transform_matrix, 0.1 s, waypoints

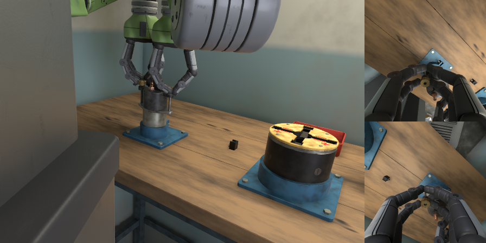R 421 -108 136, 1 0 -100, -17 99 0, 0, tips 19 -7 143, 18 4 142, -18 16 146, -18 -16 146. L 499 -27 135, 0 0 -100, 17 -99 0, 0, tips 18 8 143, 18 -4 142, -18 -16 146, -18 16 146. Camera -175 -173 274, 94 6 -34, 9 -99 7
right matrix: -0.986 -0.168 0.005 0.421 -0.168 0.986 0.001 -0.108 -0.005 0.000 -1.000 0.136; gripper: 0.000; thumb: 0.019 -0.007 0.143; index: 0.018 0.004 0.142; middle: -0.018 0.016 0.146; ring: -0.018 -0.016 0.146
left matrix: 0.986 0.168 -0.001 0.499 0.168 -0.986 0.001 -0.027 -0.001 -0.001 -1.000 0.135; gripper: 0.000; thumb: 0.018 0.008 0.143; index: 0.018 -0.004 0.142; middle: -0.018 -0.016 0.146; ring: -0.018 0.016 0.146

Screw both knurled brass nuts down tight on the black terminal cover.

right matrix: -0.987 -0.160 0.006 0.420 -0.160 0.987 0.001 -0.108 -0.006 0.000 -1.000 0.137; gripper: 0.001; thumb: 0.019 -0.008 0.144; index: 0.018 0.005 0.143; middle: -0.018 0.006 0.142; ring: -0.018 -0.006 0.143
left matrix: 0.987 0.159 0.001 0.499 0.159 -0.987 -0.001 -0.026 0.001 0.001 -1.000 0.135; thumb: 0.018 0.010 0.144; index: 0.018 -0.006 0.143; middle: -0.018 -0.006 0.142; ring: -0.018 0.006 0.142
